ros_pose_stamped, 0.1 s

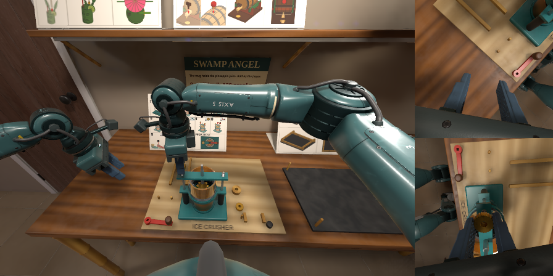R 408 85 226, -1 0 -100, 99 16 -1, 26. L 422 288 184, 17 -30 -94, -87 -49 0, 41. Base. Camera 116 2 551, 80 2 -61, 2 -100 0
right_pose: {position: {x: 0.4077, y: 0.0849, z: 0.2258}, orientation: {x: -0.648, y: -0.762, z: 0.001, w: 0.005}}
right_gripper: {position: 0.0263}
left_pose: {position: {x: 0.4223, y: 0.2880, z: 0.1837}, orientation: {x: 0.850, y: -0.497, z: 0.150, w: 0.088}}
left_gripper: {position: 0.0405}
base: {forward: 0.0000, left: 0.0000, turn_left: 0.000}

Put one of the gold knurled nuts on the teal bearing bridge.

right_pose: {position: {x: 0.4077, y: 0.0850, z: 0.2188}, orientation: {x: -0.648, y: -0.762, z: 0.002, w: 0.005}}
right_gripper: {position: 0.0004}
base: {forward: -0.0001, left: -0.0001, turn_left: 0.000}
